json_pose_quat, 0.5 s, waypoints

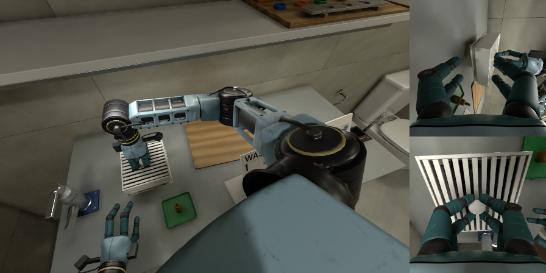R 468 -117 126, 1 0 -100, -88 48 -1, 5, tips 19 -12 129, 19 10 130, -19 10 130, -19 -12 129. L 361 17 102, 75 -56 -35, 28 -21 94, 56, tips 19 35 131, 19 -36 131, -19 -36 131, -19 35 131. Base. Head -46 52. Camera 105 -55 644, 43 -44 -79, -72 -70 0
{"right": {"position": [0.468, -0.117, 0.126], "rotation": [0.003, -0.512, 0.859, -0.003], "gripper": 0.005, "thumb": [0.019, -0.012, 0.129], "index": [0.019, 0.010, 0.130], "middle": [-0.019, 0.010, 0.130], "ring": [-0.019, -0.012, 0.129]}, "left": {"position": [0.361, 0.017, 0.102], "rotation": [0.510, 0.733, 0.370, 0.256], "gripper": 0.056, "thumb": [0.019, 0.035, 0.131], "index": [0.019, -0.036, 0.131], "middle": [-0.019, -0.036, 0.131], "ring": [-0.019, 0.035, 0.131]}, "base": [0.000, 0.000, 0.000], "head": [-0.801, 0.902]}

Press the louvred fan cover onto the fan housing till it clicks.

{"right": {"position": [0.468, -0.117, 0.111], "gripper": 0.000, "thumb": [0.018, -0.007, 0.127], "index": [0.019, 0.000, 0.125], "middle": [-0.018, 0.003, 0.128], "ring": [-0.018, -0.002, 0.126]}, "left": {"thumb": [0.019, 0.035, 0.130], "ring": [-0.019, 0.036, 0.131]}}
